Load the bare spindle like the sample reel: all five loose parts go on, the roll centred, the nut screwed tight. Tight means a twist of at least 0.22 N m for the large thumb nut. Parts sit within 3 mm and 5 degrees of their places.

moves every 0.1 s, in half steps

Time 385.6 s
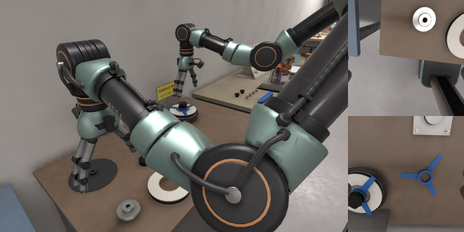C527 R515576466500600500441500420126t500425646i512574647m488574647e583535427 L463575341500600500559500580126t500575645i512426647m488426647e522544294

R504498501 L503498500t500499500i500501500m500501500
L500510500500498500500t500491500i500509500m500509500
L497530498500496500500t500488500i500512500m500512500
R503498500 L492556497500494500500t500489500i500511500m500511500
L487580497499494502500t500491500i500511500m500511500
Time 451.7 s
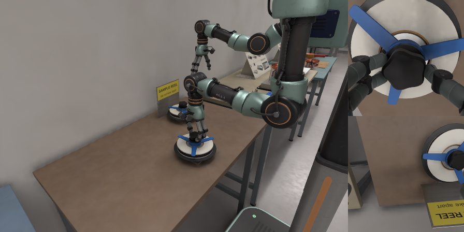C527 R542576543500600500430500429126t500425646i512574647m488574647e603535495 L522617434500600501446500584040t500528645i512471646m488471646e579561378

L500500497
L500502497
L500504497
L501504498
L500502497
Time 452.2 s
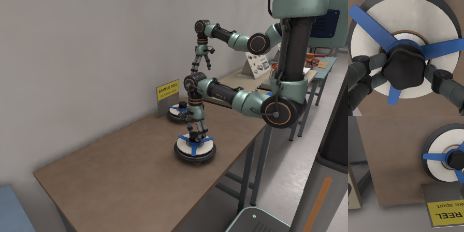C527 R542576542500600500430500429126t500425646i512574647m488574647e603535495 L522617434500600500446500584040t500528645i512471646m488471646e579561378

L497500498
hold
L498502499
hold
L501504498
hold
L498500499
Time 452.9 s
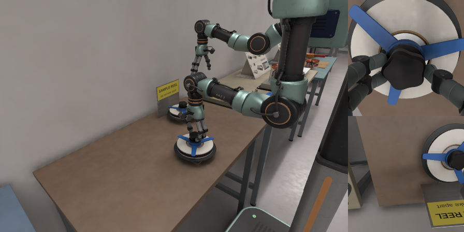C527 R542576542500600500430500429126t500425646i512574647m488574647e603535495 L522617434500600500446500584040t500528645i512471646m488471646e579561378

L496498502
hold
L499498502
L499496502
L499498502
L500500500
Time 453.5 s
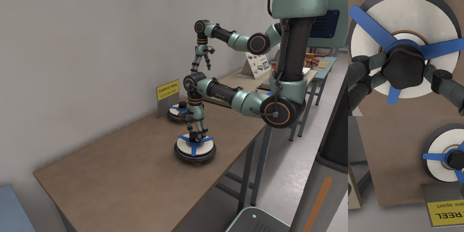C527 R541576542500600500430500429126t500425646i512574647m488574647e603535495 L522617434501600500446500584040t500527645i512470646m488471646e579561378

L500502500
L500504500
hold
L500502503
L499500504
L502498501
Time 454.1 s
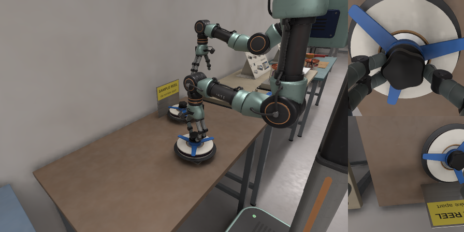C527 R542576542500600500430500429126t500425646i512574647m488574647e603535495 L522617434501600500446500584040t500527645i512470646m488471646e579561379

L503500500
hold
L503502500
L501504498
L503502500
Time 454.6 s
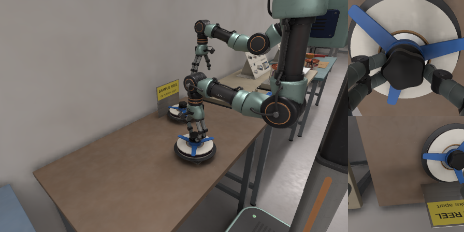C527 R542576542500600500430500429126t500425646i512574647m488574647e603535495 L522617434500600500446500584040t500527645i512470646m488471646e579561378

L504500501
hold
hold
L504502498
hold
hold
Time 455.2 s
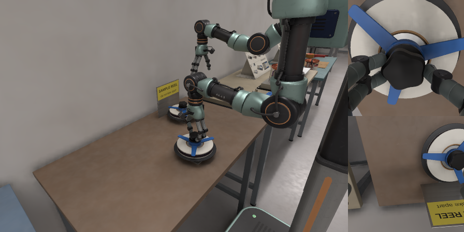C527 R541576542500600500430500429126t500425646i512574647m488574647e603535495 L522617434500600500446500584040t500527645i512470646m488471646e579561378

L506500499
L510498500
hold
L510498500
L508496499
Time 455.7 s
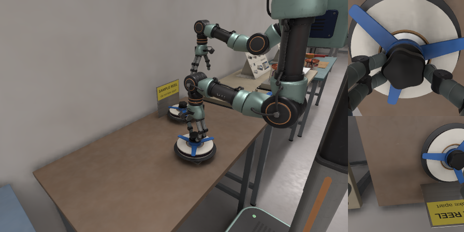C527 R541576542500600500430500429126t500425646i512574647m488574647e603535495 L522617434500600500446500584040t500528645i512470646m488471646e580561378

L507498498
L505500497
L504502498
L504504498
hold
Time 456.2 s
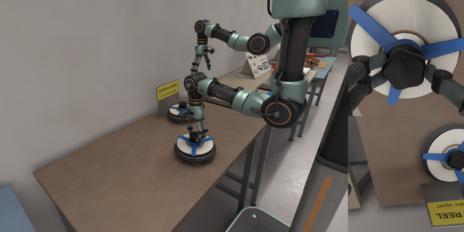C527 R542576542500600500430500429126t500425646i512574647m488574647e603535494 L522617434500600500446500584040t500528645i512470646m488471646e579561378

L507504498
L510502497
L505500497
L502500497
L502502497
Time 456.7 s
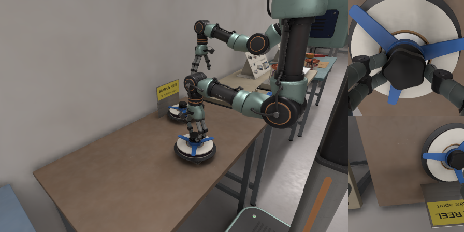C527 R541576543500600500430500429126t500425646i512574647m488574647e603535495 L522617434500600500446500584040t500528645i512471646m488471646e579561378

hold
L502504497
L504504495
L505500494
L506500492
L506500492
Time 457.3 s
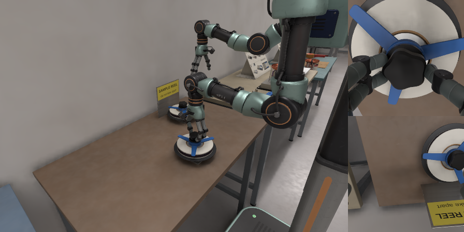C527 R541576543500600500430500429126t500425646i512574647m488574647e603535495 L522617434500600501446499584040t500528645i512471646m488472646e579561377

L505498491
L502498494
L501500496
L502502497m500514497
L502504497
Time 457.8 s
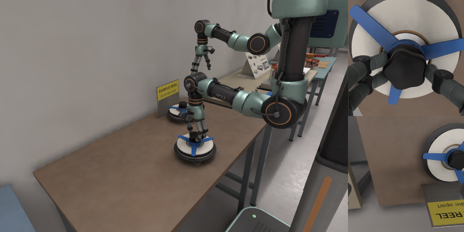C527 R542576543500600500430500429126t500425646i512574647m488574647e603535494 L522617434500600501446500584040t500529645i512471646m488472646e579561377

hold
L502504494
L502502491
L501500496
hold
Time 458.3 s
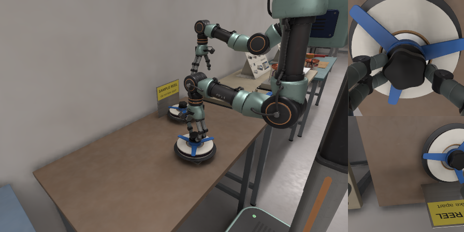C527 R542576543500600500430500429126t500425646i512574647m488574647e603535495 L522617434500600500446500584040t500529645i512471646m488472646e579561377

L501502498
L500504497
hold
hold
L498502496
L498500496
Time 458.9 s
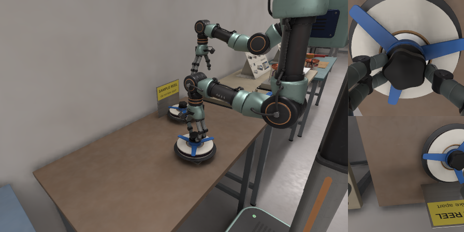C527 R542576543500600500430500429126t500425646i512574647m488574647e603535495 L522617434500600500446500584040t500529645i512471646m488472646e579561378

L500500497
hold
L501502498
L501504498
L500502497
L497500498
L495500496
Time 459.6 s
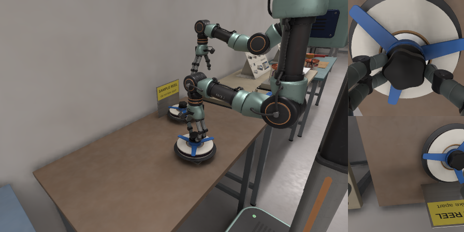C527 R542576543500600500430500429126t500425646i512574647m488574647e603535495 L522617434501600500446500584040t500528645i512471646m488471646e579561378

L494498495
L494496498
L497498500
L499500502
L500502500m500516496
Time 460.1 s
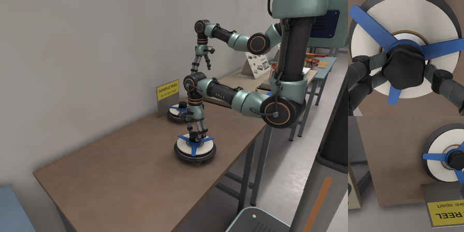C527 R542576542500600500430500429126t500425646i512574647m488574647e603535495 L522617434501600500446500584040t500528645i512471646m488471646e579561378

hold
L500504500
L497502500
L496500502
L497500500
L500500500
L501502498
